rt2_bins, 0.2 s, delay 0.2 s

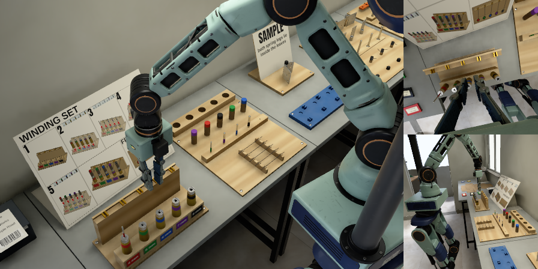R 366 383 183, 0 1 -100, 18 -98 -1, 20. Base. Camera -303 677 1049, 60 -39 -70, -54 -84 1

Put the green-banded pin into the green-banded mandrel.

0 145 93 121 128 128 128 218 128 128 128
